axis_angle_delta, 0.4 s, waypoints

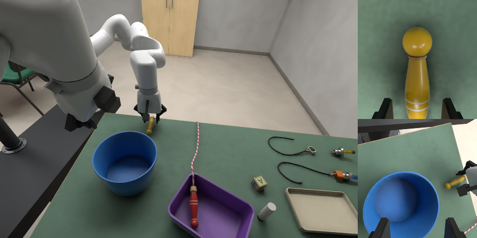R 419 -65 315, -20 37 -91, 20 92 33, 56. L 441 239 37, 3 -1 -100, -98 -17 -3, 51. Camera 660 -352 604, -11 73 -67, 98 21 7

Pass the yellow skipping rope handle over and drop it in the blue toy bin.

right position: 0.0 0.0 0.0; rotation: 0.04 0.85 0.52 0.1
left position: 0.0 0.0 -0.7; rotation: -0.02 -0.79 -0.62 0.8
